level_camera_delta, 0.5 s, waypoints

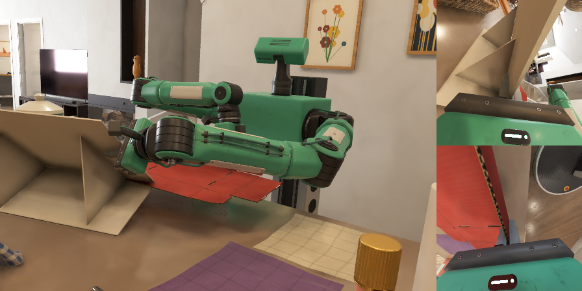R 56 267 1041, 11 96 -24, 50 16 85, 3. L -231 191 802, -75 29 60, 18 -78 60, 2. Base. Camera 1286, 1 20 98, 100 -6 0

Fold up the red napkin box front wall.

R501500500501500499497 L498500499500501500498 B500500500
